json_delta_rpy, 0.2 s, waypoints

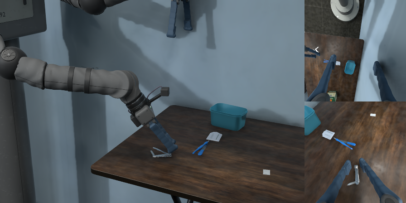R 747 55 39, 46 36 -81, 67 -74 5, 28. L 571 370 325, 0 0 -100, -12 99 0, 124. Camera 1487 -1040 678, -56 75 -35, 80 59 0

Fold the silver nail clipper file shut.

{"right": {"position": {"x": 0.3, "y": 0.5, "z": -12.6}, "rotation": {"roll": 0.0, "pitch": 0.0, "yaw": -0.5}}}
